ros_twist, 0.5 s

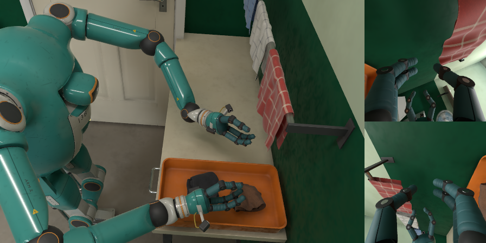R 644 -274 1003, 94 25 22, 23 1 -97, 32, tips 0 -25 145, 12 24 147, -12 24 147. L 677 -95 1044, 75 -60 28, -39 -5 92, 32, tips 0 25 145, 12 -23 146, -12 -24 147. Base. Camera 481 -742 1760, -1 69 -72, 100 5 4

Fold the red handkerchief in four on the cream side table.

right_twist: {linear: {x: 0.031, y: 0.051, z: 0.055}, angular: {x: 0.11, y: -0.39, z: -0.20}}
right_gripper: {position: 0.032}
right_thumb: {thumb_x: 0.000, thumb_y: 0.000, thumb_z: 0.000}
right_index: {index_x: 0.000, index_y: 0.000, index_z: 0.000}
right_middle: {middle_x: 0.000, middle_y: 0.000, middle_z: 0.000}
left_twist: {linear: {x: 0.007, y: 0.079, z: 0.038}, angular: {x: -0.36, y: -0.27, z: 0.40}}
left_gripper: {position: 0.031}
left_thumb: {thumb_x: 0.000, thumb_y: 0.000, thumb_z: 0.000}
left_index: {index_x: 0.000, index_y: 0.000, index_z: 0.000}
left_middle: {middle_x: 0.000, middle_y: 0.000, middle_z: 0.000}
cmd_vel: {linear: {x: 0.000, y: 0.000}, angular: {z: 0.000}}
